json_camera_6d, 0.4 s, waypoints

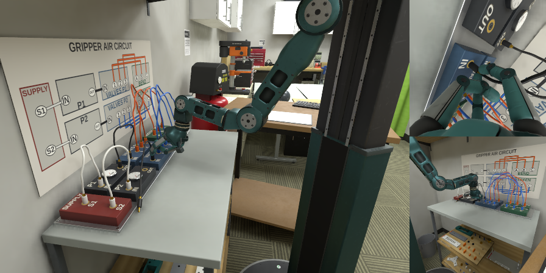R -204 68 984, -76 61 23, -64 -75 -15, 18, tips 0 30 106, 10 5 150, -10 6 150. Base. Camera 1350, 0 -93 -36
{"arm": {"position": [-0.204, 0.068, 0.984], "rotation": [-0.080, 0.266, -0.961, -0.644, -0.750, -0.153], "gripper": 0.018, "thumb": [0.000, 0.030, 0.106], "index": [0.010, 0.005, 0.150], "middle": [-0.010, 0.006, 0.150]}, "base": [0.000, 0.000, 0.000]}

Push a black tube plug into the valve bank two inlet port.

{"arm": {"position": [-0.204, 0.066, 0.983], "rotation": [-0.080, 0.265, -0.961, -0.641, -0.752, -0.154], "gripper": 0.032, "thumb": [0.000, 0.030, 0.106], "index": [0.018, 0.011, 0.151], "middle": [-0.018, 0.010, 0.151]}, "base": [0.000, 0.000, 0.000]}
